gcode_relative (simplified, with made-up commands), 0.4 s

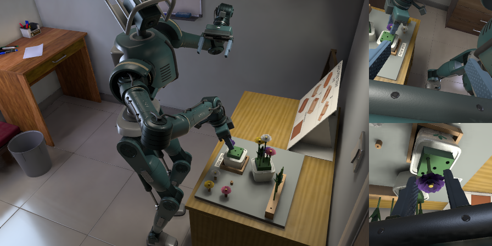R 410 -206 150, 34 10 -93, -27 96 0, 38. L 306 66 408, -16 -83 -54, -98 18 1, 110. Base. Camera 480 -1176 1026, -20 76 -62, 98 20 -6

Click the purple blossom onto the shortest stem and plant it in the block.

T1 G91 G1 X0.2 Y0.2 Z-6.9 A0.0 B0.0 C0.0 S36.6
